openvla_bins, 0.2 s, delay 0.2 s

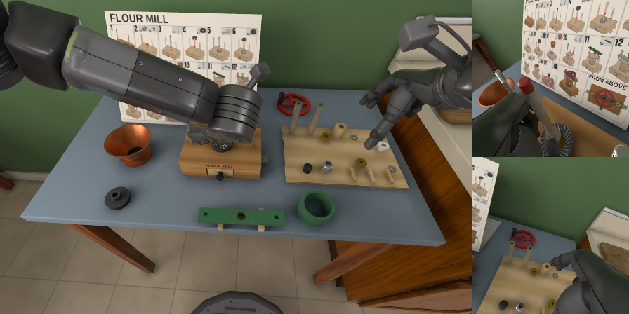R 251 -68 416, -24 53 82, 32 -75 58, 96, tips 15 -12 123, 24 106 124, 6 107 125, -10 40 66, -22 39 59. L -38 -53 544, 21 33 92, 83 44 -35, 9, tips 17 -30 107, 18 -62 108, 7 -45 64, -10 -42 57, -22 -41 52. Base. Head 4 45. Camera 1290, -1 -61 -79

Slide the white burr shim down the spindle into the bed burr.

128 128 128 128 128 128 255 128 128 128 128 128 128 128 128 128 128 128 128 128 128 128 128 131 132 128 128 128 0 128 128 128 128 128 128 128 128 128 128 128 128 128 128 128 128 128 128 128 128
